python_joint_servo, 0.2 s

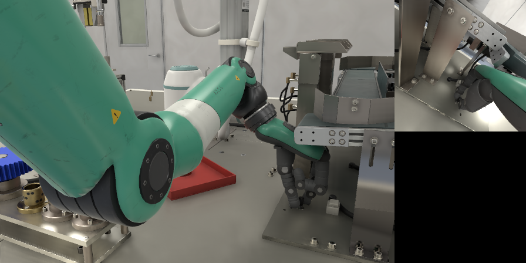R joints -2 30 71 -41 -100 84, 714 -115 881, 0 -6 -100, 0 -100 6, 0, tips 11 47 154, 34 66 156, 9 55 89. Camera 96 -194 1190, 86 42 -28, 44 -90 -2
arm.servo_j([-0.037, 0.530, 1.234, -0.716, -1.741, 1.472])
arm.gripper.move(0.000)
arm.move_thumb(0.011, 0.047, 0.154)
arm.move_index(0.034, 0.066, 0.156)
arm.move_middle(0.009, 0.055, 0.089)

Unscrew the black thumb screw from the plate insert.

arm.servo_j([-0.037, 0.529, 1.235, -0.716, -1.740, 1.471])
arm.move_thumb(0.010, 0.044, 0.153)
arm.move_index(0.035, 0.070, 0.156)
